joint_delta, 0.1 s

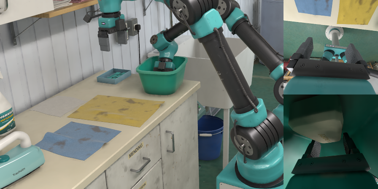R joints 4 44 79 15 65 68, 669 -256 933, -11 56 -82, -98 -20 0, 66. L joints -21 18 84 -19 85 24, 564 219 1259, 0 0 -100, 0 -100 0, 94. Camera -382 1383 1635, 54 -76 -36, -83 -56 -7

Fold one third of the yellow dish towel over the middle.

R500500500500500500506
